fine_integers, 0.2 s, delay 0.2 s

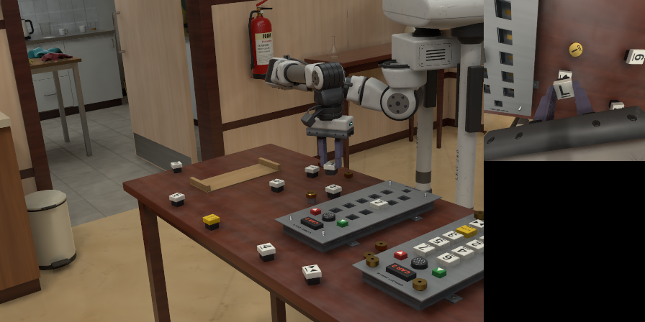R 492 206 100, 0 -2 -100, 81 -59 1, 29. Base. Camera 781 1646 585, -4 -95 -30, -99 7 -8
49211,20565,10048,27899,14188,-176,2910,0,0,0

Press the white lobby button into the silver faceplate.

42200,29865,9975,29631,10262,-73,2303,-17,-19,1
